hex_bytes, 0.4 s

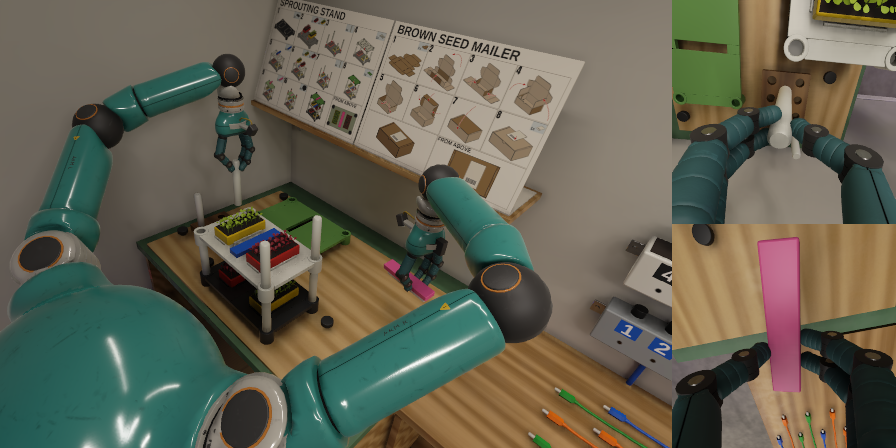R 214 575 640, 0 100 -1, 80 1 60, 23, tips 0 -20 145, 12 20 146, -12 21 147. L -221 489 948, 0 100 0, -67 0 -74, 9, tips 0 13 145, 12 -10 146, -12 -15 147. Base. Camera 768, 5 57 82, 100 -8 0

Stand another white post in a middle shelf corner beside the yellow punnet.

800800800800800800EE9800800800800800800800800800AC28946128097F77FFFFF800800800800800800800811801800800800
